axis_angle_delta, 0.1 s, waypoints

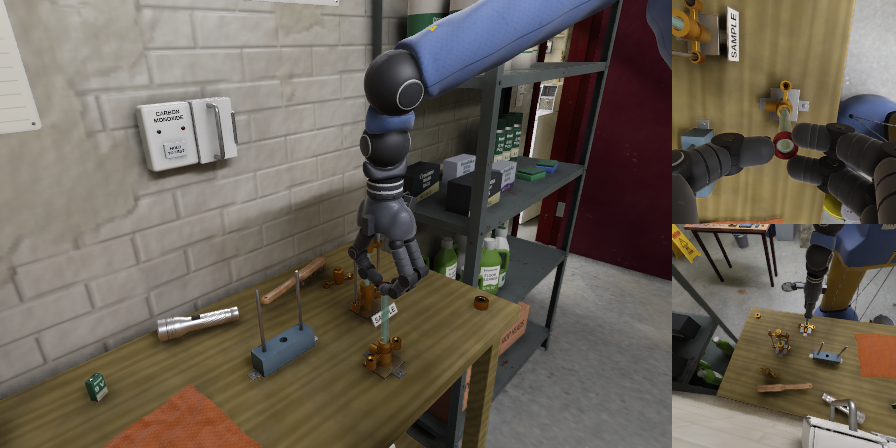R 492 -494 1018, -1 -1 -100, -96 29 1, 11, tips 0 -19 159, 15 15 160, -15 14 160. Base. Camera 250 100 1415, 46 -80 -39, -87 -48 -3

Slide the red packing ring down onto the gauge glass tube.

position: 0.0 0.0 0.0; rotation: -1.00 0.10 -0.02 0.9; gripper: 1.8; thumb: 0.0 -0.3 0.0; index: 0.0 0.4 0.0; middle: 0.0 0.4 0.0
base: 0.0 0.1 0.0
